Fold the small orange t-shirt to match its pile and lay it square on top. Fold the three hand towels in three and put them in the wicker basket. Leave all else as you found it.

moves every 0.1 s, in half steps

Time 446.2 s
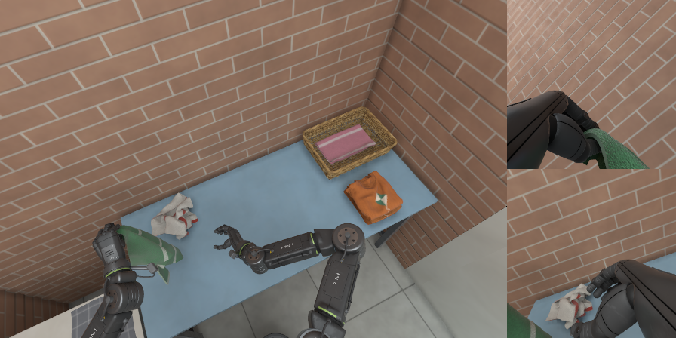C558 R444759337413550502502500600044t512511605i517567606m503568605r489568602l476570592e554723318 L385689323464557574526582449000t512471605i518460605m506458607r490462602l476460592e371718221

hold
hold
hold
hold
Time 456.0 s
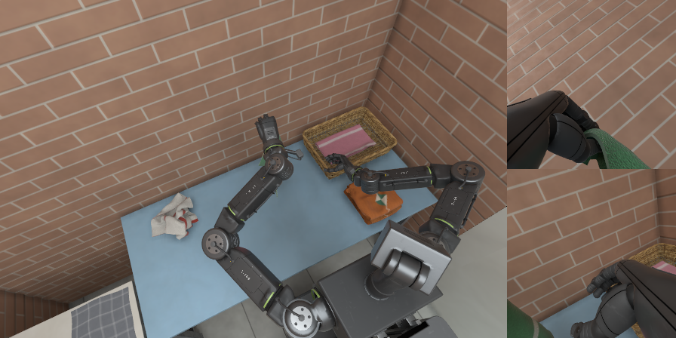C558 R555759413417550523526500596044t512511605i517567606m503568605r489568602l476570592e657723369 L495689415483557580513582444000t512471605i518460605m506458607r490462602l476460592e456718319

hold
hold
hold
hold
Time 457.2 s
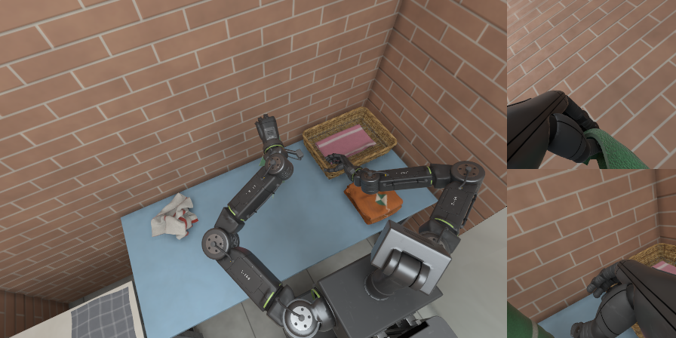C558 R555759413417550523526500596044t512511605i517567606m503568605r489568602l476570592e657723369 L495689415483557580513582444000t512471605i518460605m506458607r490462602l476460592e456718319

hold
hold
hold
hold
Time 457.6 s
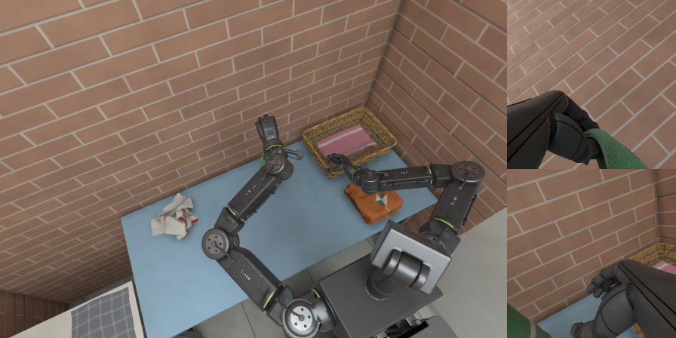C558 R555759413417550523526500596044t512511605i517567606m503568605r489568602l476570592e657723369 L495689415483557580513582444000t512471605i518460605m506458607r490462602l476460592e456718319

hold
hold
hold
hold
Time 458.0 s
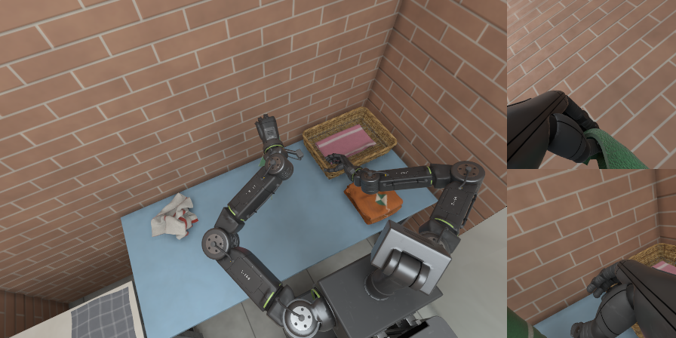C558 R555759413417550523526500596044t512511605i517567606m503568605r489568602l476570592e657723369 L495689415483557580513582444000t512471605i518460605m506458607r490462602l476460592e456718319

hold
hold
hold
hold
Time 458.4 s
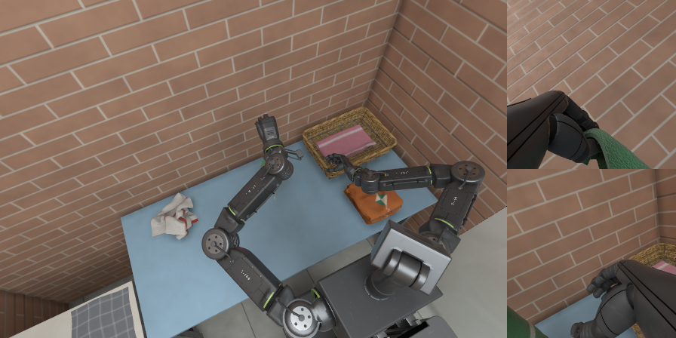C558 R555759413417550523526500596044t512511605i517567606m503568605r489568602l476570592e657723369 L495689415483557580513582444000t512471605i518460605m506458607r490462602l476460592e456718319

hold
hold
hold
hold
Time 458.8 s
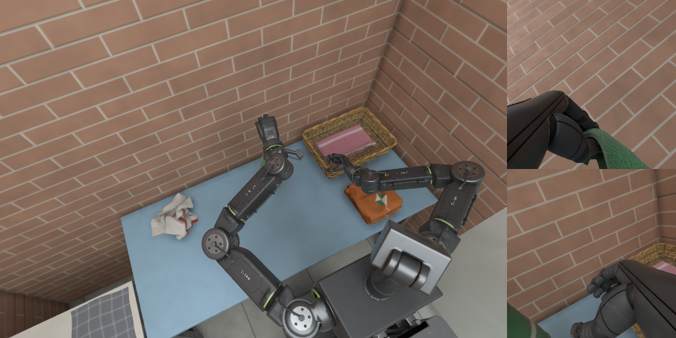C558 R555759413417550523526500596044t512511605i517567606m503568605r489568602l476570592e657723369 L495689415483557580513582444000t512471605i518460605m506458607r490462602l476460592e456718319

hold
hold
hold
hold
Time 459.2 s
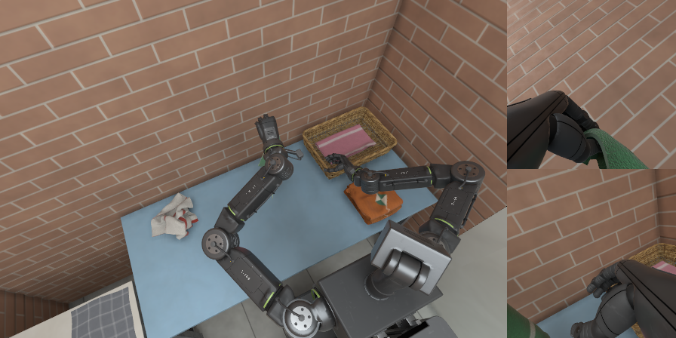C558 R555759413417550523526500596044t512511605i517567606m503568605r489568602l476570592e657723369 L495689415483557580513582444000t512471605i518460605m506458607r490462602l476460592e456718319

hold
hold
hold
hold
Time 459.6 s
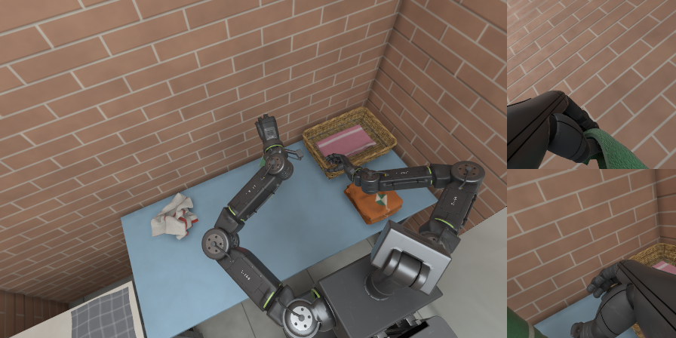C558 R555759413417550523526500596044t512511605i517567606m503568605r489568602l476570592e657723369 L495689415483557580513582444000t512471605i518460605m506458607r490462602l476460592e456718319

hold
hold
hold
hold
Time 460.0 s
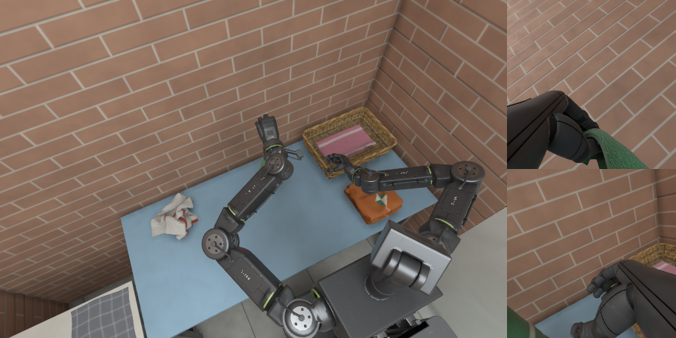C558 R555759413417550523526500596044t512511605i517567606m503568605r489568602l476570592e657723369 L495689415483557580513582444000t512471605i518460605m506458607r490462602l476460592e456718319

hold
hold
hold
hold
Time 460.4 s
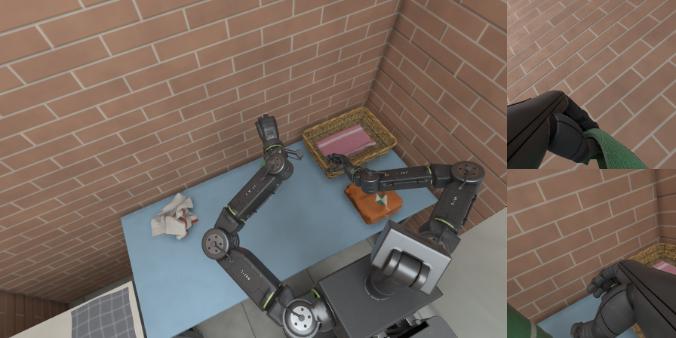C558 R555759413417550523526500596044t512511605i517567606m503568605r489568602l476570592e657723369 L495689415483557580513582444000t512471605i518460605m506458607r490462602l476460592e456718319

hold
hold
hold
hold
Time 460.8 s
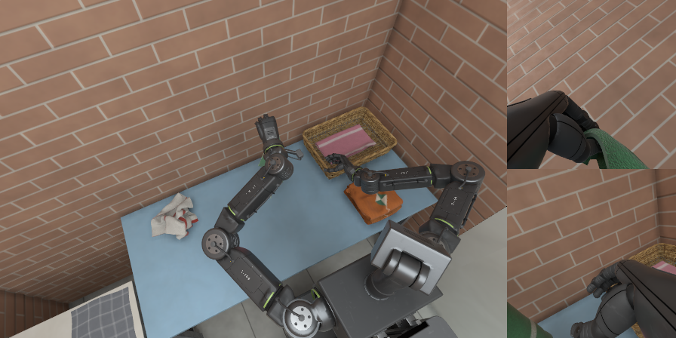C558 R555759413417550523526500596044t512511605i517567606m503568605r489568602l476570592e657723369 L495689415483557580513582444000t512471605i518460605m506458607r490462602l476460592e456718319

hold
hold
hold
hold
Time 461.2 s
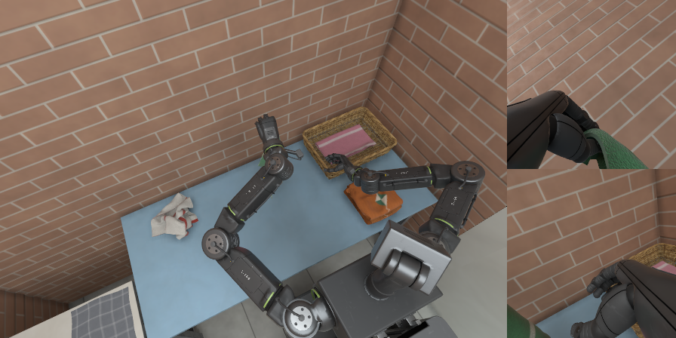C558 R555759413417550523526500596044t512511605i517567606m503568605r489568602l476570592e657723369 L495689415483557580513582444000t512471605i518460605m506458607r490462602l476460592e456718319

hold
hold
hold
hold
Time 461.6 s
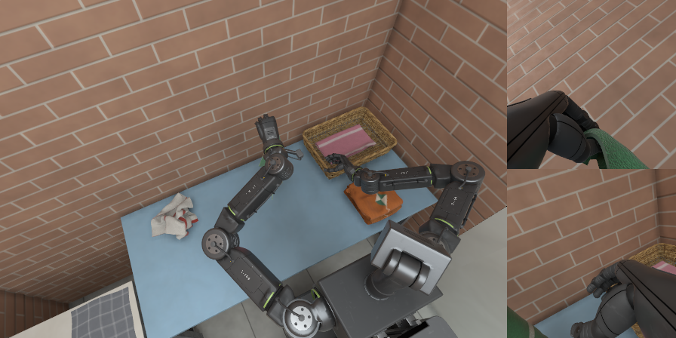C558 R555759413417550523526500596044t512511605i517567606m503568605r489568602l476570592e657723369 L495689415483557580513582444000t512471605i518460605m506458607r490462602l476460592e456718319

hold
hold
hold
hold
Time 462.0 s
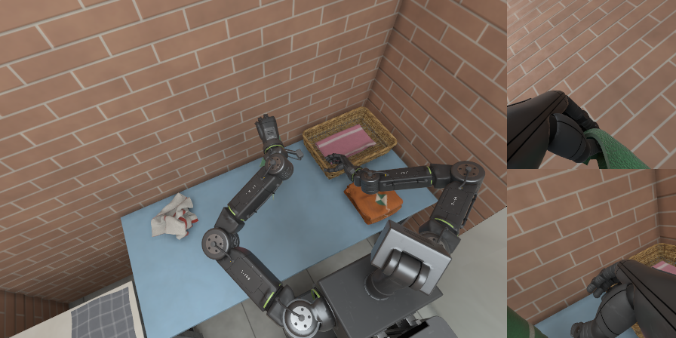C558 R555759413417550523526500596044t512511605i517567606m503568605r489568602l476570592e657723369 L495689415483557580513582444000t512471605i518460605m506458607r490462602l476460592e456718319

hold
hold
hold
hold
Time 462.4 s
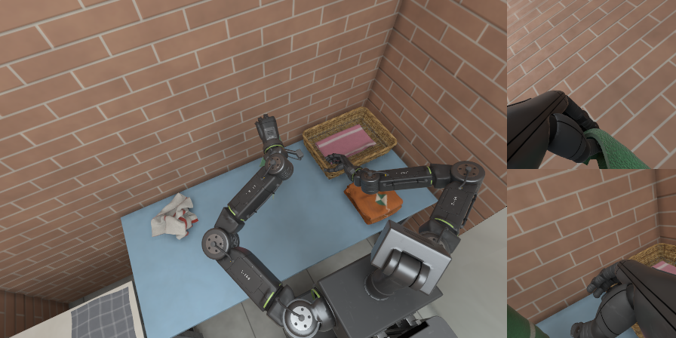C558 R555759413417550523526500596044t512511605i517567606m503568605r489568602l476570592e657723369 L495689415483557580513582444000t512471605i518460605m506458607r490462602l476460592e456718319

hold
hold
hold
hold
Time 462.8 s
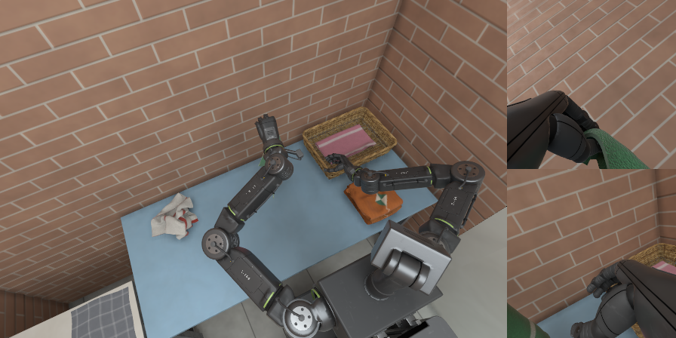C558 R555759413417550523526500596044t512511605i517567606m503568605r489568602l476570592e657723369 L495689415483557580513582444000t512471605i518460605m506458607r490462602l476460592e456718319

hold
hold
hold
hold
hold
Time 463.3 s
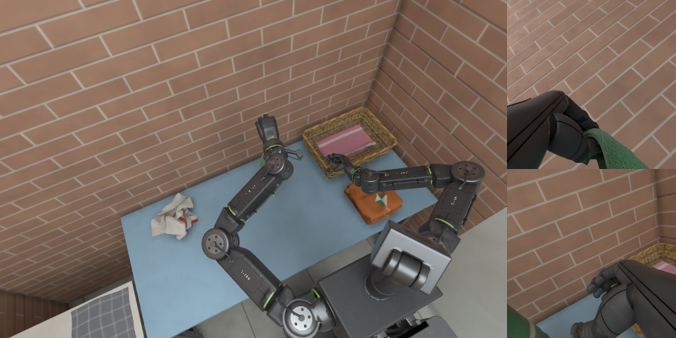C558 R555759413417550523526500596044t512511605i517567606m503568605r489568602l476570592e657723369 L495689415483557580513582444000t512471605i518460605m506458607r490462602l476460592e456718319

hold
hold
hold
hold
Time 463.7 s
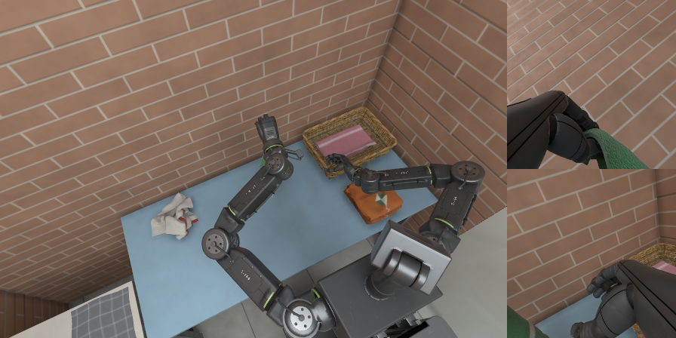C558 R555759413417550523526500596044t512511605i517567606m503568605r489568602l476570592e657723369 L495689415483557580513582444000t512471605i518460605m506458607r490462602l476460592e456718319

hold
hold
hold
hold
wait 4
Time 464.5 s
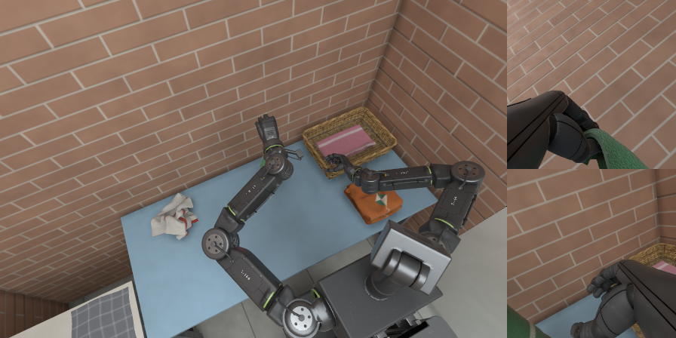C558 R555759413417550523526500596044t512511605i517567606m503568605r489568602l476570592e657723369 L495689415483557580513582444000t512471605i518460605m506458607r490462602l476460592e456718319

hold
hold
hold
hold
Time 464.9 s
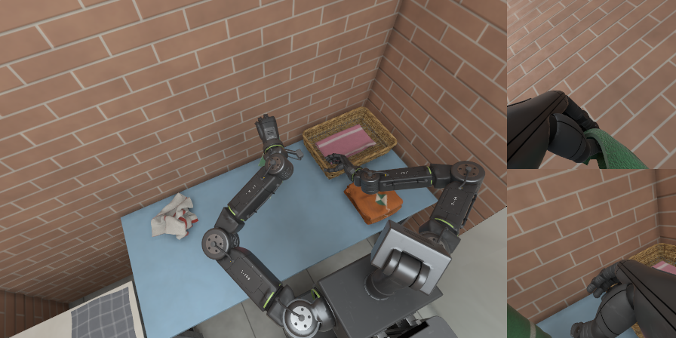C558 R555759413417550523526500596044t512511605i517567606m503568605r489568602l476570592e657723369 L495689415483557580513582444000t512471605i518460605m506458607r490462602l476460592e456718319

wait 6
R493502494504502503500 L496500497499496498500
R487504491506506508500 L495500498496494495500
R478506486513510514500 L491500500494488492500
R472506482516514519500e466540522 L488500499490484489500
